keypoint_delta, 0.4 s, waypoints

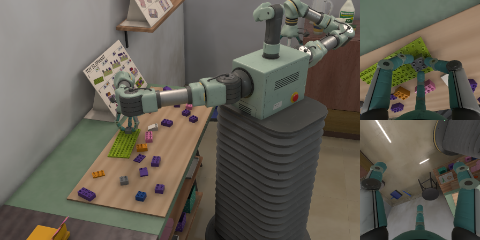R 531 817 1988, 0 100 0, -96 0 -29, 142, tips 0 -82 147, 71 41 147, -71 41 147. L -266 1013 1612, -1 100 0, 13 0 99, 32, tips 0 19 144, 23 -10 146, -25 -11 146. Base. Camera 1056, -1 52 85, 100 3 0

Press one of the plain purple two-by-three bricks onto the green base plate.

R500500500500500500500500500 L500492500503501517499501485t500513502i506494500m497495500 B500500500
